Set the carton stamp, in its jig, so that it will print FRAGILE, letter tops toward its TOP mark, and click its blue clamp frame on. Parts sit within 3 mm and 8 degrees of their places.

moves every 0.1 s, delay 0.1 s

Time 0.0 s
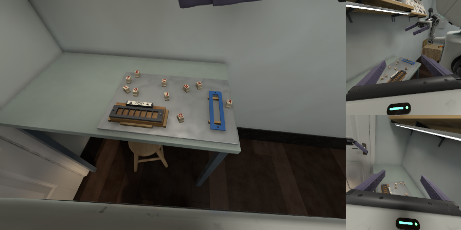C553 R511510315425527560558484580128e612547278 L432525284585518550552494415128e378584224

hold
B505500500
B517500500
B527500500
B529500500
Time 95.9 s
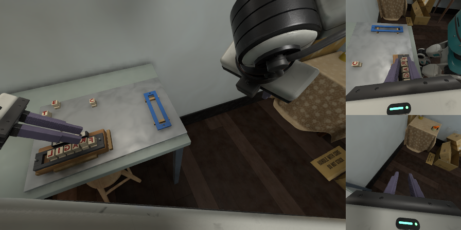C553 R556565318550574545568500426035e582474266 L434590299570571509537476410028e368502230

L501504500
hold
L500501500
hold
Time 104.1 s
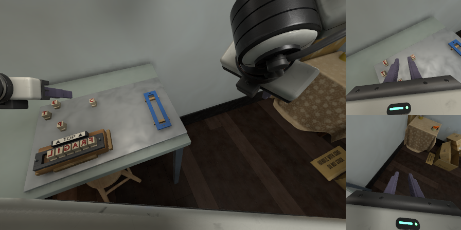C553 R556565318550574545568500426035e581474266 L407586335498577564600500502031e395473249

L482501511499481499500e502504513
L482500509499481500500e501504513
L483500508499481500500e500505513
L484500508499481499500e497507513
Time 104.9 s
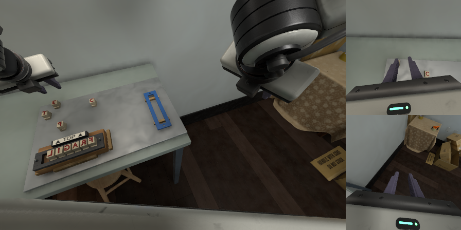C553 R556565318550574545568500426035e582474266 L392586343465579550582500557034e394479260

L486500504500482500500e488518512
L487500503500482499500e489518512
L488500503500481499500e491519514
L489500503500481500500e494519515
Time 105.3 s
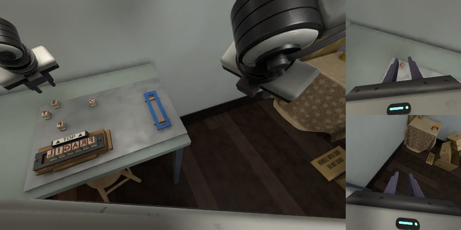C553 R556565318550574545568500426035e582474266 L386586345453580538563500578034e389487266

L490500502500481500500e495519515
L491500501500482500500e496519515
L491501500500482500500e500516515
L492502500500481500500e507509516
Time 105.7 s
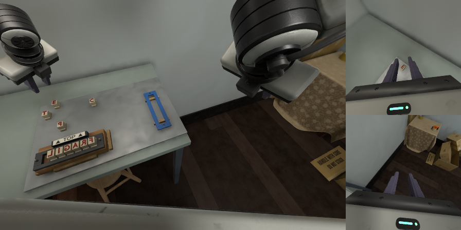C553 R556565318550574545568500426035e582474266 L382586346445580522538500593034e386495272

L495502499500481500500
L498503498500482500500
L501504496500482499500e510508516
L503505495500481499500e506513515
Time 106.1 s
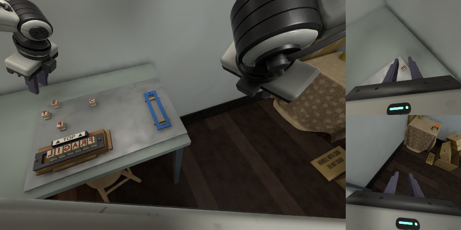C553 R556565318550574545568500426035e582474266 L380587345441580505510500600034e391498280

L504508495500481500500e507514515
L504511496500482500500
L504513497500483500500
L504513496500484500500
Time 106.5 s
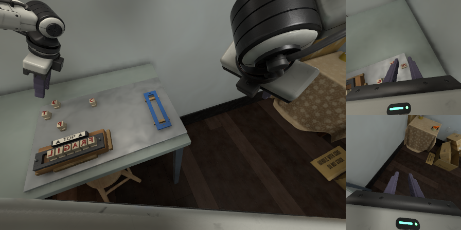C553 R556565318550574545568500426035e582474266 L382591343442581488481500598034e394504287

L503511497501487500500
L502509498501491500500
L501506500500496500500
L500504500500499500500
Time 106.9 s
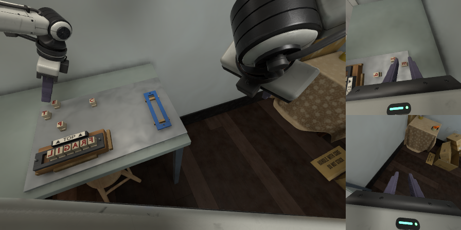C553 R556565318550574545568500426035e582474266 L383596342445581479464500593034e398508291

L500502500
hold
L499501500
hold
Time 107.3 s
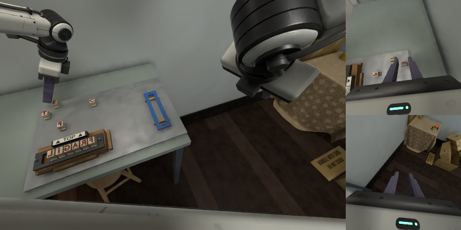C553 R556565318550574545568500426035e582474266 L383597342445581479464500593034e398509292

hold
hold
L501506500
L501511501500499500500
L500515501
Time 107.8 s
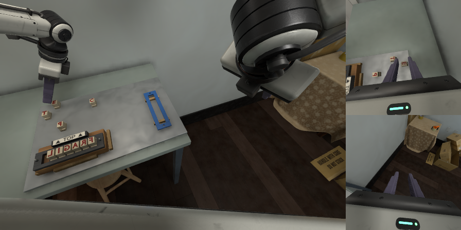C553 R556565318550574545568500426035e582474266 L383598342445581479464500593034e398509292

L500515501500499500500
L500512500
L501507500
L500503500
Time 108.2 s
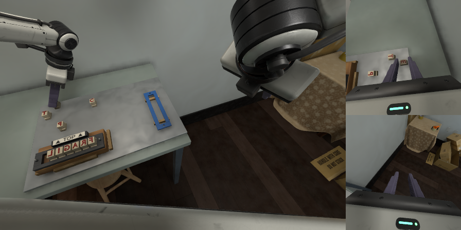C553 R556565318550574545568500426035e582474266 L383604342445581478462500593034e400513294

hold
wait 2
L500500500500500500466
hold
hold
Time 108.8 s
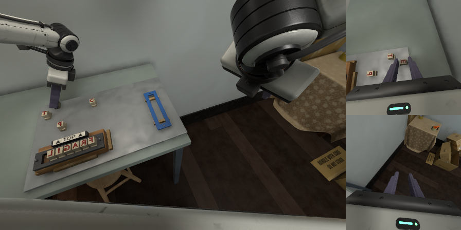C553 R556565318550574545568500426035e582474266 L383605342445581478462500593034e400513294

hold
hold
hold
L500494500
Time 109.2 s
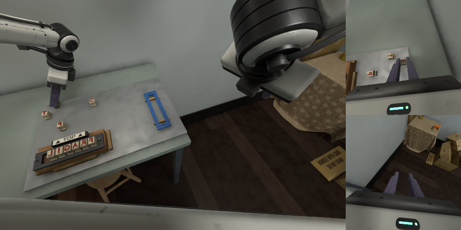C553 R556565318550574545568500426035e582474266 L383605342445581478462500593021e400513294

L500483500
L501470498500502500500
L502459494499507500500
L502460489499511500500
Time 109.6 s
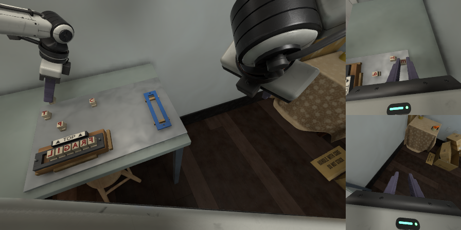C553 R556565318550574545568500426035e582474266 L383595341445581480465500594021e399509292

L502472484499515500500
L500484484499518501500
L498492487499518501500
L495497491499518501500
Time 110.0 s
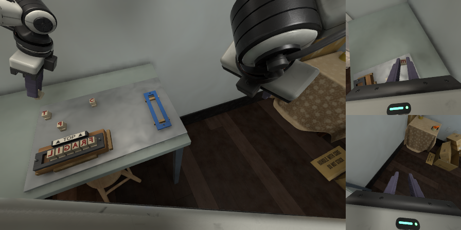C553 R556565318550574545568500426035e582474266 L384584335441580494489500599021e391499281

L492499496499518501500
L493500498499518501500
L496500497499518501500
L499500496500518501500
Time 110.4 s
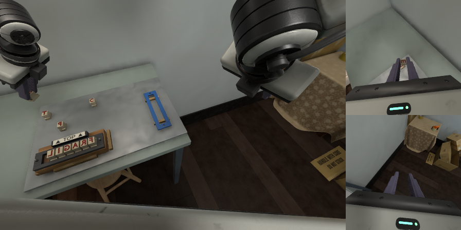C553 R556565318550574545568500426035e582474266 L381583333440580509517501598021e384498272

L501500496500519501500
L502500496499519501500
L502500497499518500500
L503500497500518501500
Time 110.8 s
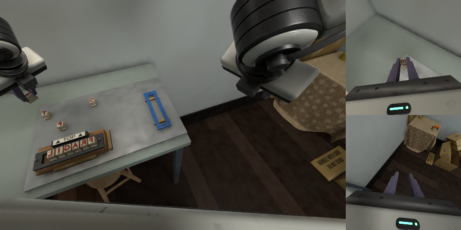C553 R556565318550574545568500426035e582474266 L381583331444579526545502589021e376500262

L504500497500518501500
L504500496500518501500
L505500496500518501500
L506500496500518501500e483531470
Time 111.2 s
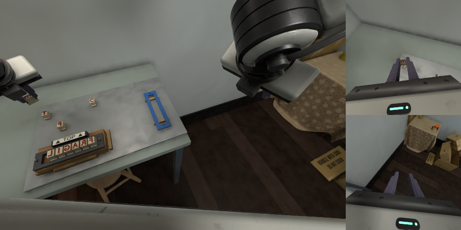C553 R556565318549574545568500426035e582474266 L383583330453578541568503573021e368507250

L507500496500517501500e490518473
L508500496500517501500e499492475
L508499495500517501500e505475474
L508500494500518500500
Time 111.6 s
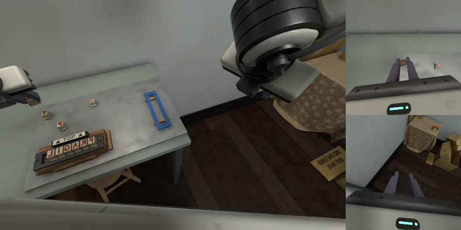C553 R556565318550574545568500426035e582474266 L386583328465577553585504552021e364513238

L509501493501518500500
L509500492501518500500
L510500491500518500500
L511500490500519500500
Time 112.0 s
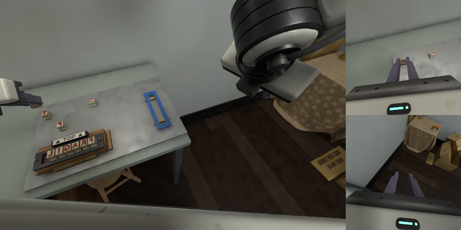C553 R556565318550574545568500426035e582474266 L390583325480577561596504527021e368502226

L511500490500519501500
L511500489500519500500
L511501488500519500500
L511501487501519500500
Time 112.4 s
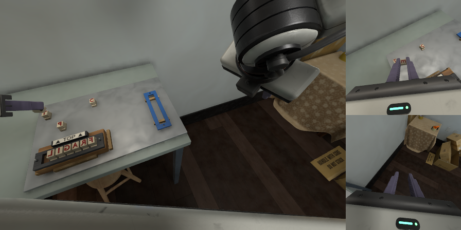C553 R556565318550574545568500426035e582474266 L395583320498576565600504498021e375492218

L511500486501518500500
L511499487501518500500e542454530
L512500486501519500500e527473522
L512503482500520500500e509492505
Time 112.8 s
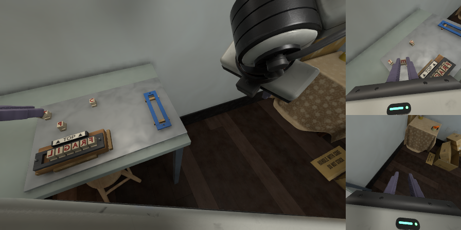C553 R556565318550574545568500426035e581474266 L400583314515575564595505471021e389475223

L510502481501519499500e501500499
L510502480501519499500e500500499
L510502479500519500500e498502497
L508503476500519500500e495505492
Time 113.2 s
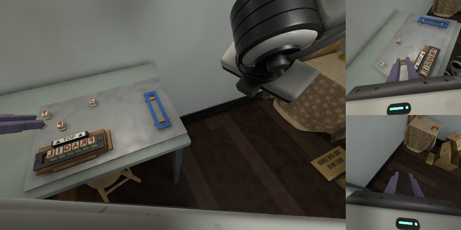C553 R556565318550574545568500426035e582474266 L404584305534574558583506444021e391473223

L507503473501518500500e493508487
L507504471501519500500e491510485
L505505473500519500500e491510491
L503506478500518500500
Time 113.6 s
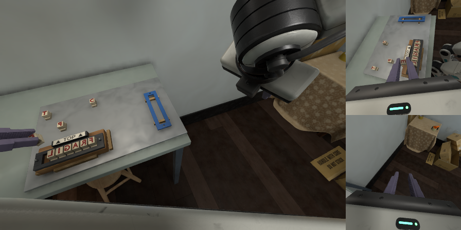C553 R556565318549574545568500426035e582474266 L407586293549573547564507423021e389477218

L503507483500517500500
L502507488500516499500
L501507493500513499500
L501505497500508500500
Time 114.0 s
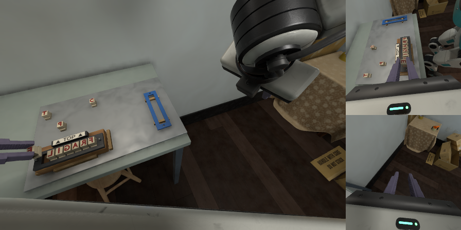C553 R556565318549574545568500426035e582474266 L408588286560573533543506410021e384480219

L501504499500504501500
L501503500
L500502500
L500501500
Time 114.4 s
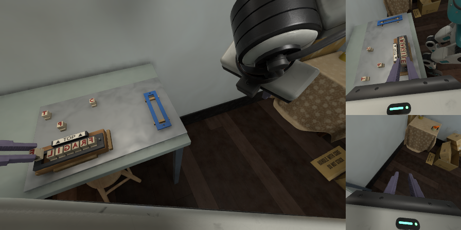C553 R556565318550574545568500426035e582474266 L408590286561573530537507407021e382482221

hold
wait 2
L500506500
L501512500
L501512500
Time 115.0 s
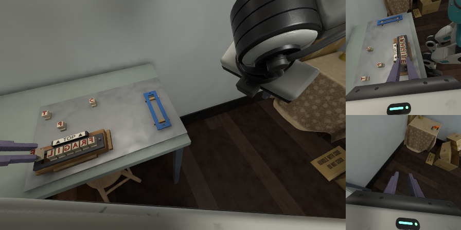C553 R556565318550574545568500426035e581474266 L408591286561573530537507408021e381483221

L500508500
L500505499
L500503498
L499502498
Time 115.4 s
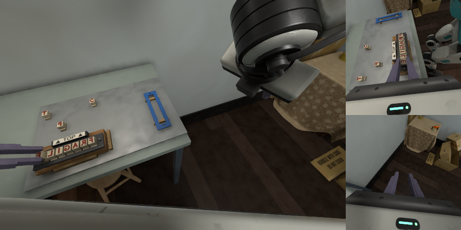C553 R556565318550574545568500426035e582474266 L409595286561573530538507408021e379486222

L498502498499500501500
L499503499496500503500
L500504500493500505500e508489518
L500505501492500506500e509488521
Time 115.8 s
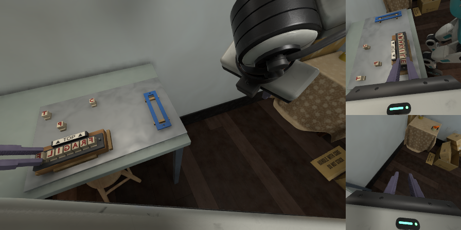C553 R556565318550574545568500426035e582474266 L409596285560575529537506407021e379485223

L500504501494500505500e507491517
L500502501497500503500e504495509
hold
hold
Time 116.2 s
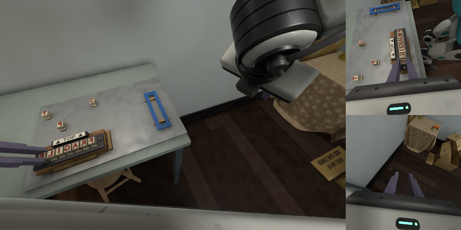C553 R556565318550574545568500426035e581474266 L409598286555581522537500407021e382481230

L499501500500500500510
L500501500500500500507
hold
hold
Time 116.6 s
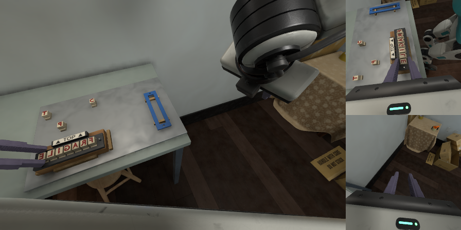C553 R556565318550574545568500426035e582474266 L409598286555581522537500407031e382481230

L500500500
hold
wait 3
R490502501500496500503 L500489500
R478505502500491500507 L499476502500500500503
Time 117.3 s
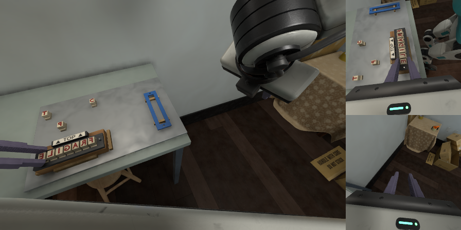C553 R555565318549574546568500427035e582474266 L409597286555581522537500407028e382481230

R469507502500487500500 L494468510500500499500e507495483
R464508503501484500512 L488467521500500498500e495507480
R460509503501482500500 L482471530501500498500e486516490
R460510503500482500505 L479477536501500498500e484516505
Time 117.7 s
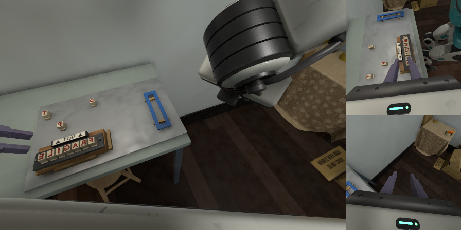C553 R541568319539573556582500443047e575475269 L405583292556580522537500407031e384479224

R460509503500482500500 L478480538501500497500e485514517
R460509503500481500505 L477481539501499497503e487513523
R460509503501481500500 L477481539501499497500e488514524
R460509503501482500506 L478481538502500497500e489516526
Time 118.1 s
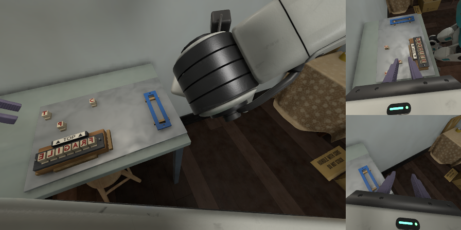C553 R523573320522573564595499468057e568476273 L395574309559578523537499407034e378486230

R459509503500482501500 L479483536502500498500
R460509503500482501503 L481485532502500498500
R461511502501482500500e487507509 L486488525
R462514502501481500500e486508509 L490491518501499499500
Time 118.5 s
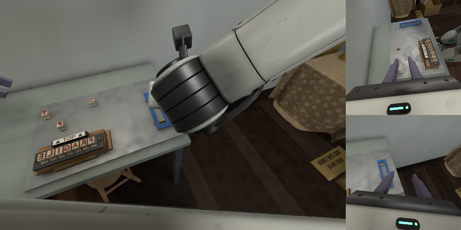C553 R506577322504573569600500494066e561479277 L387567324562575524536499407034e374492241

R465519501501481501500e489512512 L494495510501499499500
R471524501501482501500e491517514
R480528501501484501500e496520516
R489529501501485501500e502521516
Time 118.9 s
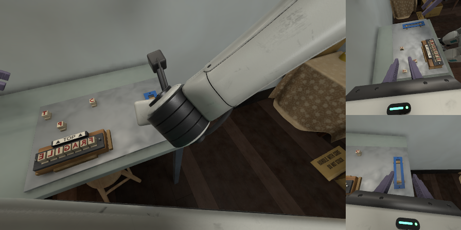C553 R491586322485571568598499522066e555485282 L385565328562574525537500407034e373495245

R496525500500488501500e505518513
R499519499500492500500
R500511499500496500500
R500505500
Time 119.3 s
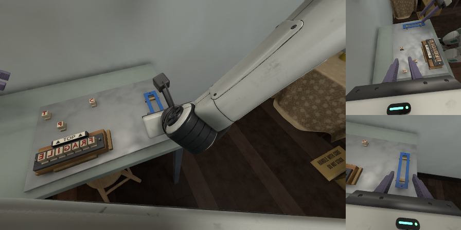C553 R489596322474571565593500537066e556492288 L385565328562574525537500407034e373495245

R500502501
hold
hold
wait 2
R500506499
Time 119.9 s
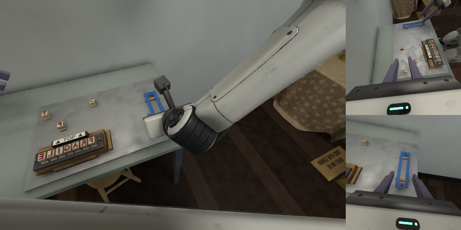C553 R489597322474571565593500537066e557494289 L385565328562574525537500407034e373495245

R501512499
R501515500
R500515500e494512506
R500512499e494509504
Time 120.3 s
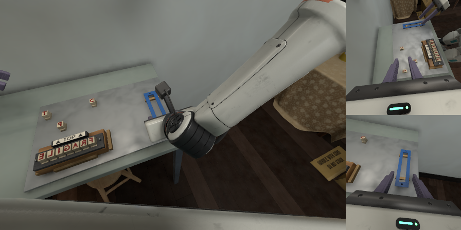C553 R489601322474571565593500537066e556498291 L385565327562574525537500407034e373495245

R500508499e497506503
hold
hold
hold
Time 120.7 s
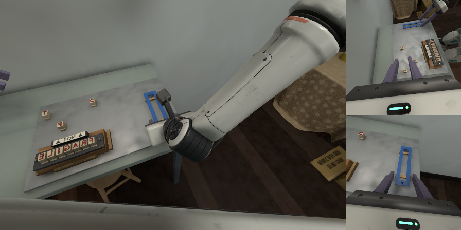C553 R489605322474571565593500537066e554500293 L385565327562574525537500407034e373495245

R500500500500500500460
R500500500500500500460
R500500500500500500460
R500501500500500500460
R500501500500500500490
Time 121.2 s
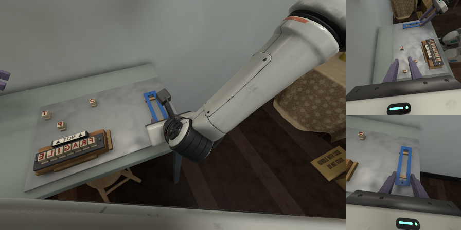C553 R489605322474571565593500537051e554500293 L385565328562574525537500407034e373495245

R500500500500500500490
R500500500500500500490e506506503
Re517518509
Re524528512
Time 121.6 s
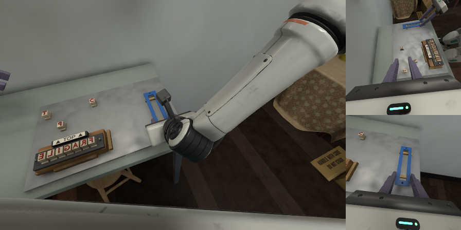C553 R489605322474571566593500537051e555501293 L385565327562574525537500407034e373495245

Re525532511
Re524533509
Re521535507
Re520536505
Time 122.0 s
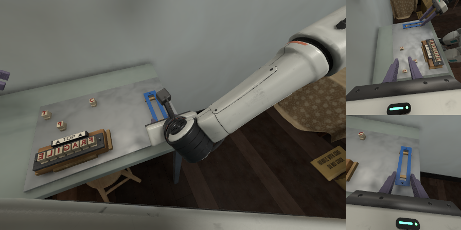C553 R489605322474571565593500537051e566514298 L385565327562574525537500407034e373495245

R500497500e518530503
R501486500e511509499
R500474500500499500500e510487497
R498465500500495500500e514475493
